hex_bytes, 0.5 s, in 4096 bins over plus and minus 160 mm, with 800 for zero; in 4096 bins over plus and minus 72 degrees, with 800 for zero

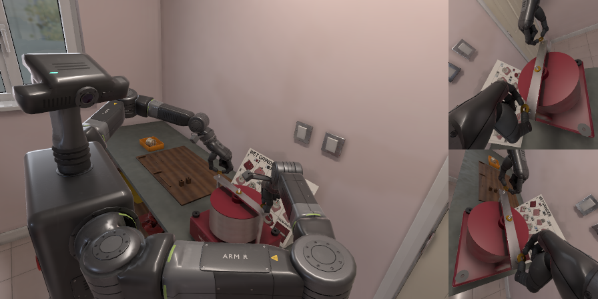R 182 527 681, 0 100 0, 2 0 100, 7, tips 18 31 106, 18 62 108, 6 45 65, -10 42 58, -22 41 52. L 27 526 884, 0 100 0, -97 0 25, 7, tips 18 -31 107, 18 -62 108, 6 -45 65, -10 -41 58, -22 -41 52. Base. Camera 812, 4 43 90, 100 -8 0

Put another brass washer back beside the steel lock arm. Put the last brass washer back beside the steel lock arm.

80380881A7FC7F4800F6C8008008008008008008008008008008008008008008007F780A81A800800800FFF800800800800800800800800800800800800800800800800800800
